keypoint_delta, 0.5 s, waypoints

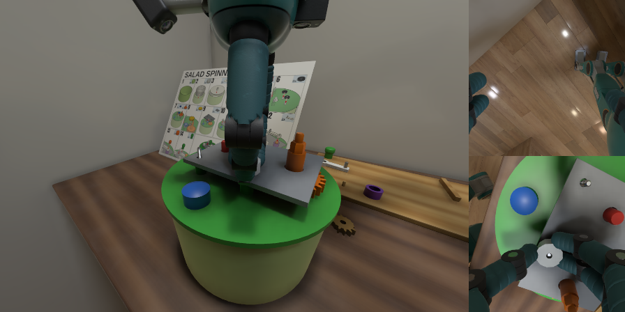R 11 64 134, 0 100 0, 12 0 99, 13, tips 0 -16 145, 12 12 145, -12 16 146. L -437 -85 -72, -1 100 1, 97 0 23, 112, tips 0 65 146, 12 -64 147, -12 -64 147. Base. Head -14 24. Camera 217, 0 41 91, 100 0 0

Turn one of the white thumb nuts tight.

R501502500499500492502500507t500496501i500503500m500504500 L499501502501499497502499495t500501500i500500500m500500500 B500500500
